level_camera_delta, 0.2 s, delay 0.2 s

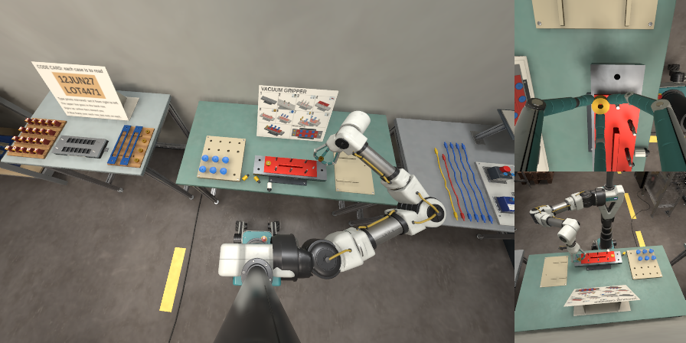R 327 806 383, -7 100 2, -58 -3 -82, 22, tips 0 -17 199, 15 10 199, -15 9 199. Base. Camera 955, -1 93 36, 100 1 0

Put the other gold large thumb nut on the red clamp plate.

R469512466499478501485t500509497i487493495m513493496
